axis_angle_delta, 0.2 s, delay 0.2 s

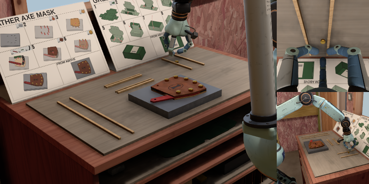R 614 -196 44, 20 0 -98, 49 87 10, 23, tips 0 -20 133, 17 10 132, -17 10 132. Base. Camera -636 973 630, 72 -57 -40, -63 -77 -4

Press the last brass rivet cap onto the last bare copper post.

position: 0.0 0.1 -0.6; rotation: -0.28 -0.93 -0.22 0.3; gripper: 1.8; thumb: 0.0 0.5 0.0; index: -0.4 -0.2 0.0; middle: 0.4 -0.3 0.0
base: 0.0 0.0 0.0
